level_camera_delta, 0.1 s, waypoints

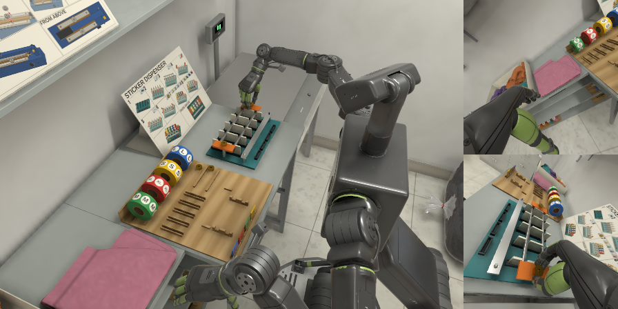R 85 931 1333, 0 100 -1, -68 0 -74, 18, tips 15 30 124, 24 64 125, 7 62 125, -10 40 63, -21 39 57. L -49 772 379, 1 100 0, 95 -1 -31, 96, tips 15 12 123, 21 -106 124, 4 -106 125, -13 -107 122, -28 -104 102. Base. Camera 1792, 0 68 73, 100 0 0

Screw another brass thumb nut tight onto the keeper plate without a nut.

R500499499500527500486t501507498i500496499m500496499r500500497l501501498 L501500500500500501500 B500499500
